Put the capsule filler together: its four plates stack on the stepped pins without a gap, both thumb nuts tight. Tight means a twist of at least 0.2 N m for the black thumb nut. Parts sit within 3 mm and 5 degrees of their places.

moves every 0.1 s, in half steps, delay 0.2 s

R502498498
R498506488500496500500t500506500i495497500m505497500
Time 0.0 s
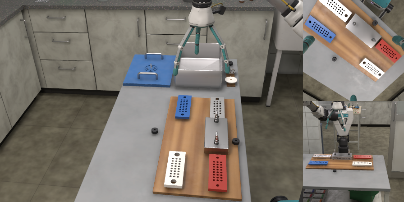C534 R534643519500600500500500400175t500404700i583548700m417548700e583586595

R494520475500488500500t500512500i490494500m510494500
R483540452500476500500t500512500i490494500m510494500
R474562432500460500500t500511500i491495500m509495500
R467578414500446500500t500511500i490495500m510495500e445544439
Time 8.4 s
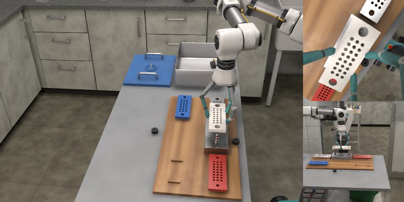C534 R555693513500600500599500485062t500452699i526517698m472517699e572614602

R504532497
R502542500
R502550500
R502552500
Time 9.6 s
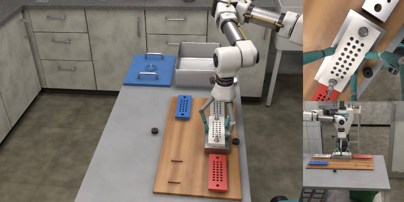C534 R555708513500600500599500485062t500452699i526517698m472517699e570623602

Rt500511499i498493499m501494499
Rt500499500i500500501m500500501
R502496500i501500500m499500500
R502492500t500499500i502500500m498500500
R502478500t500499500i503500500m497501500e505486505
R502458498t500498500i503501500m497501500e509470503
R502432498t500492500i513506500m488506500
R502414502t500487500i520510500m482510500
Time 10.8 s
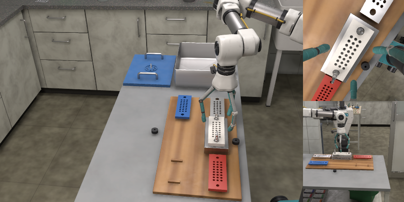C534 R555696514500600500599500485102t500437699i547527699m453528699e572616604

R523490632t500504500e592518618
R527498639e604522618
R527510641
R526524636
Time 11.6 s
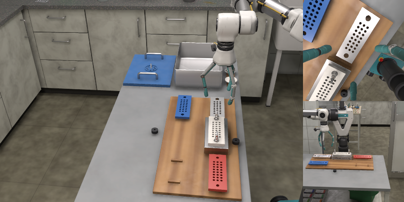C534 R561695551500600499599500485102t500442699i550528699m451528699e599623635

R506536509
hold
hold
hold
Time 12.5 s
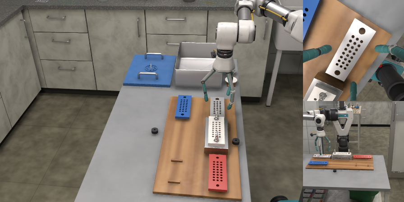C534 R563706558500600500599500485102t500442699i550528699m451528699e605630639

R500550500t500505500i495498500m505497500e500520500
R500548498t500505500i495498500m505498500e500516500
R502536500t500505500i495497500m505498500e502514500
R502522498t500505500i496497500m504498500e505514503
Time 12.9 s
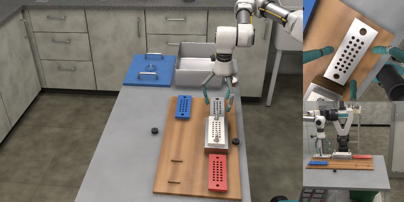C534 R562711558500600500599500485090t500448699i544525699m456525699e604631639

Rt500505500i496497500m504497500e507510505
Rt500505500i496497500m504497500
R502500498t500500501i496497500m504497500
Ri496497500m499500500
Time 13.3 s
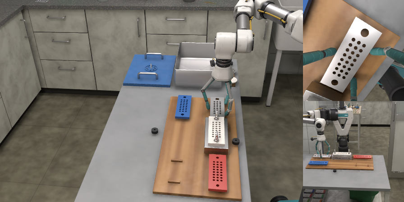C534 R562716558500600500599500485078t500454699i539523699m462523699e604633639

Ri496497500
Rt500500499i496497500
Rt500504499m505496500
Rt500511498i490493498m513492498
Rt500517497i483489496m519488496
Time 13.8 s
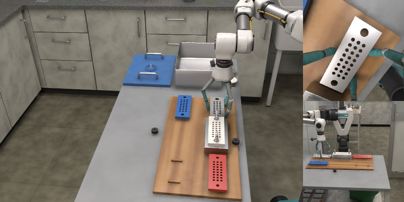C534 R562716558500600500599500485075t500452700i535521699m462522699e604633639

Rt500518497i484488496
R502496498t500521497i488486497m511487498
R502484498t500519498i492485498m506487499
R502466498i493484497m506486498
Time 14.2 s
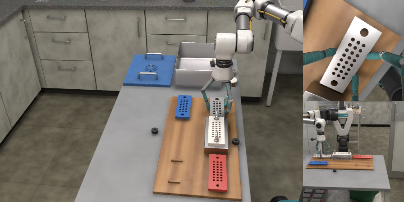C534 R562716558500600500599500485061t500454699i526520698m474520698e604633639

R502434498i494483497m505485497
R503406495
R502392486
R499394474i495484497m503486498e489450484
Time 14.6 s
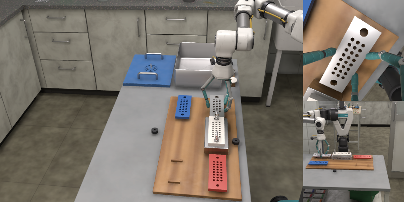C534 R562712558500600500599500485061t500453699i526518698m474519698e604632639

R494418456e471454473
R493446446i496484497m502486498e462460466
R494472456
R497486472i497485497m501485498
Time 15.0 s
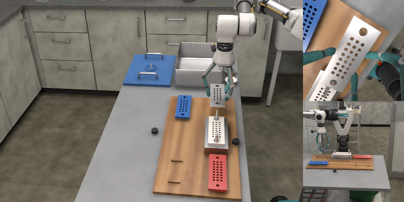C534 R562697555500600500599500485061t500452700i526517698m473518698e602624637

hold
hold
hold
R499496474
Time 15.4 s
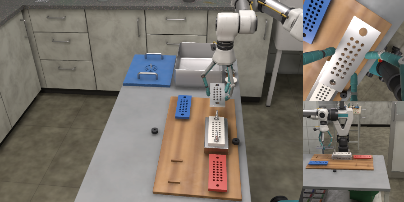C534 R561693550500600500599500485061t500452700i526517698m473517698e598621633

R495498446
R489498413
R484498389
R484498375e415478407
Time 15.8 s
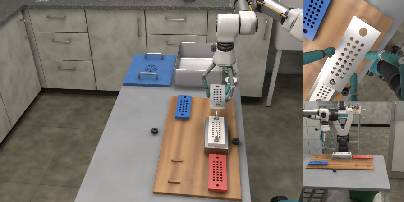C534 R560693546500600500599500485061t500452700i526517698m473517698e595620631

R485498371e417478399
R487498380e428482403
R488498395e443488417
R490498419
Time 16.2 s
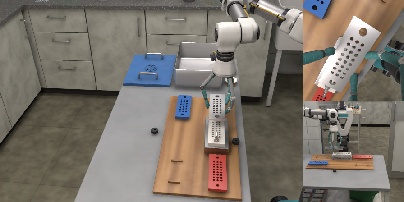C534 R557694527500600500599500485061t500452700i526517698m473517698e581617617

R494498440
R498498464
hold
R503498491
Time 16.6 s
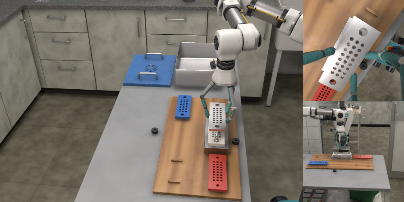C534 R555694514500600500599500485061t500452700i526517698m473517698e573615604

hold
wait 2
R504504497
R504512497498500502500
R504524499
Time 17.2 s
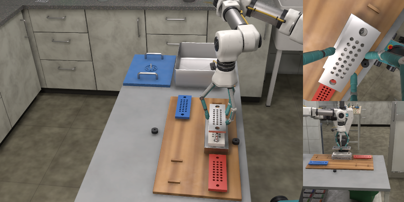C534 R555694513500600500599500485061t500452700i526517698m473517698e572615603

R502532500
R502538500
R502542498
R502540498
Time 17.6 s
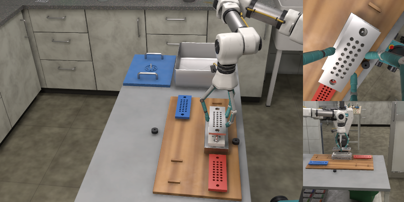C534 R555697513499600499599500485061t500452700i526517698m473517698e572617603

R504534497
R504526497
R502518498
hold
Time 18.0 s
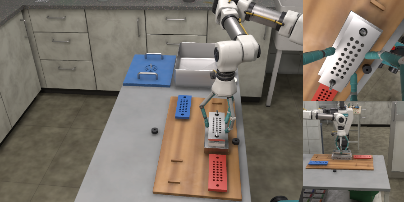C534 R555704513500600499599500485061t500452700i526517698m473517698e571621603

hold
hold
hold
Rt500511499i498493499m501494499
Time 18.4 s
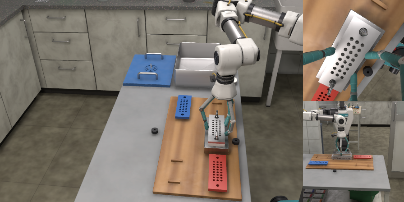C534 R555707513499600499599501485061t500452700i526517698m473517698e570623603

Rt500501500i500500501m500500501
R504496497t500499500i501500500m499500500
R502492498t500499500i502500500m498500500
R502478498t500499500i503500500m497500500e504486501
R502460498t500498500i503501500m497501500e509472506
R502438500t500492500i513506500m487507500
R499422504t500487500i520510501m481511501
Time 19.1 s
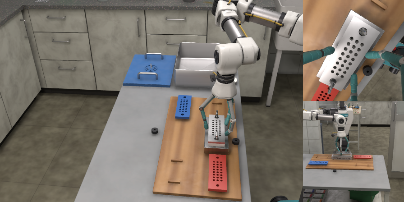C534 R555705513499600499599501485067t500449700i529519698m470518699e570622603

R490430524t500491500i517509501
R474446549t500498500m492504500
R457466581t500502500i503501500
R445482603t500504500
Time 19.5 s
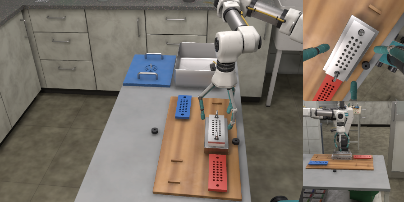C534 R554695515499600499599501485104t500437700i548528700m452529700e573616604

R437492617502500500500t500504500e552520576
R434496623t500503500e551522572
R433498626e552518566
R435498625502500500500
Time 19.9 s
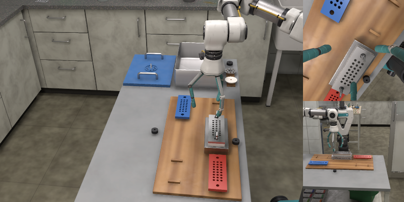C534 R545692531499600499599500485103t500441700i549529699m450529699e580617615

R434510623
R439524616
R448546598
R462562574502502500500
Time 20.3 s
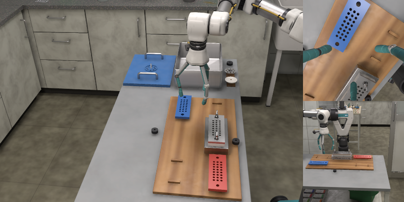C534 R535692551500600499599500485102t500442700i549529699m450529699e588621625

R476564547e511532516
R488556524e506522509
R495536509502500502500
hold
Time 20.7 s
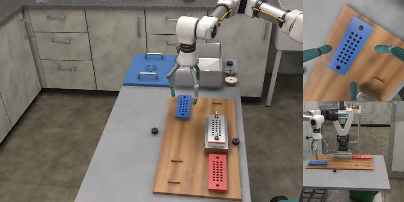C534 R528702563501600500599499485102t500442700i549529699m450529699e591627629

hold
hold
hold
hold
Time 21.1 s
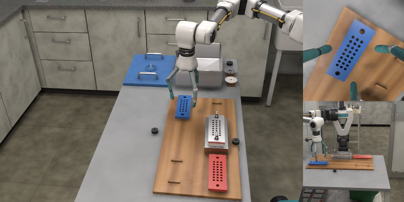C534 R528705563500600500599500485102t500442700i549529699m450529699e591628630

R502518498t500505500i496497500m504497500
R502538498
R502550498t500505500i496498500m504497500
R502548498t500505500i495498500m505498500
R502536498t500505500m505498500
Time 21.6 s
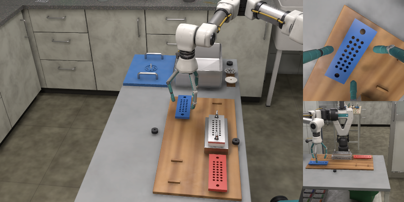C534 R528709563500600500599500485093t500447700i546526699m454526699e591629630

R504522497t500505500i496497500m504498500
R502510498t500505500i496497500m504497500
Rt500505500i496497500m504497500
Rt500500499i496498500m504497500
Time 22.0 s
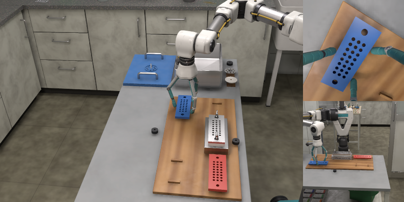C534 R528715563500600500599500485082t500453700i541524699m459524699e590632630

Rt500499500i499500500m504497500
Ri501500500m504497500
Ri500499500m500499500
Rt500508499i492495499m506496499
Rt500514498i484491497m514492497
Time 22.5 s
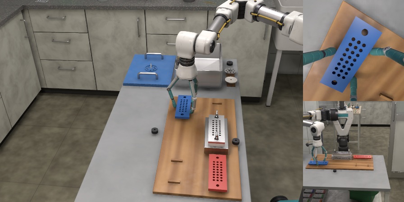C534 R528715563500600500599500485077t500452700i539523700m463521700e590632630

R502496498t500518497i481488496m519488496
R504484497i487488497m514488497
R504466497t500521497i491487498m510486498
R502434498t500519497i495486498m505485498
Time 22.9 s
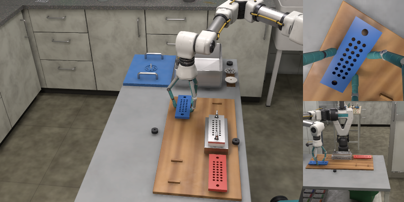C534 R528715563500600500599500485062t500455699i527520698m474520698e590632630

R503406495i496485498m504484498e506460499
R506392489
R514394475i497485498m504484497
R522418462i498485498m503484497
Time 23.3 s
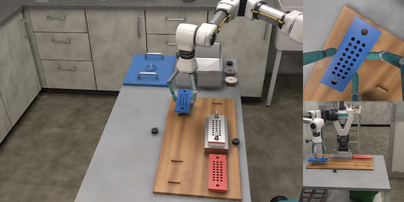C534 R528705563500600500599500485061t500454699i526519698m474519698e591629630

R528446452
R521470460i499486498m501485498
hold
hold
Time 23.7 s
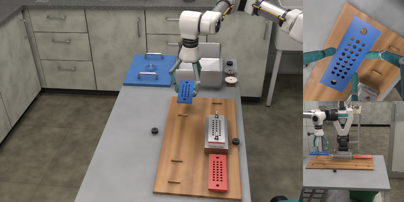C534 R531693558500600500599500485061t500453699i527518698m474518698e590623628

hold
R504496497
hold
R505496495
R514498475
R528498450
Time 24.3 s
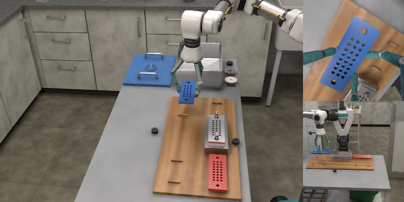C534 R532693556500600500599500485061t500453699i527518698m474518698e589622627

R543498421e475488474
R554498401e465482464
R561498388e461480452
R564500381e453482443
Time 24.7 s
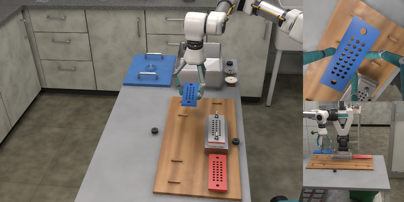C534 R535693550500600500599500485061t500453699i527518698m474518698e587622625

R566500381e455482439
R566500381e454484435
R562498392e458484434
R556498403e463484438
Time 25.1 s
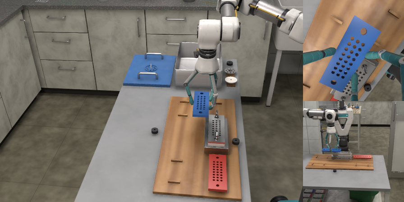C534 R544693532500600501599500485061t500453699i527518698m474518698e580618616

R543500423
R531498444
R520498466
hold
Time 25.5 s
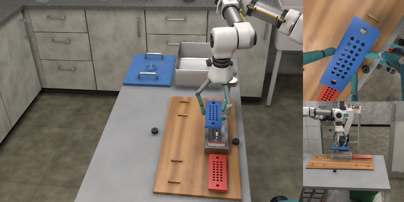C534 R553693516500600501599500485061t500453699i527518698m474518698e573615605

hold
hold
hold
R502506498
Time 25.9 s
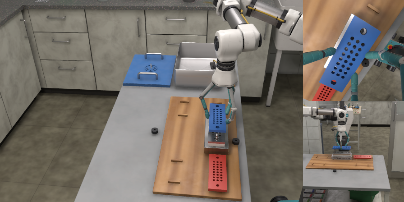C534 R555693512500600500599500485061t500453699i527518698m474518698e572614602

R502518498
R502530498
R504538497
R504540497
R504540499
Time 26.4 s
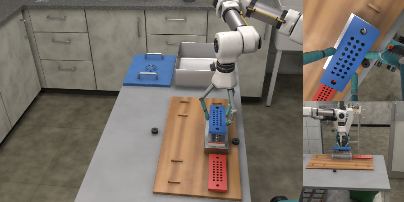C534 R555696512500600500599500485061t500453699i527518698m474518698e571616602

R502532500
R502524498
hold
hold
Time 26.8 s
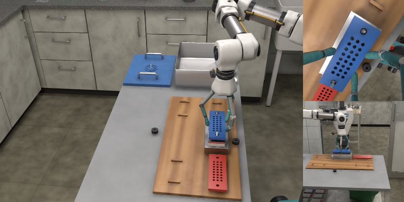C534 R555702512500600500599500485061t500453699i527518698m474518698e570620602

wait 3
Rt500516498i498493499m502493499
Rt500506500i500497500m500496500
R502496498t500499500i501500500m499500500
R502492498t500499500
R502480498t500499500i502500500m498500500
R502464498t500499500i503501500m497501500
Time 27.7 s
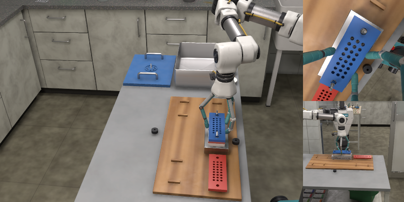C534 R555704512500600500599500485063t500451699i527518698m474519698e570621602

R501444494t500495500i508503500m492503500e508468501
R502434486t500489500i517508501m483508501e506460491
R497442458t500488500i518509501m481509501
R493458428t500494501
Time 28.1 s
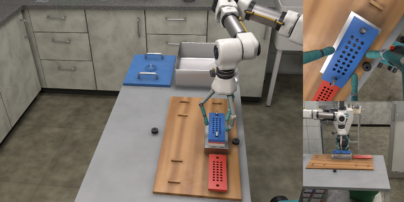C534 R555700512500600500599500485071t500448699i531520698m470520698e571618602

R488476397t500500501
R484488377t500504500i502501500e459488385
R485496367t500504499m499500500
R486500362
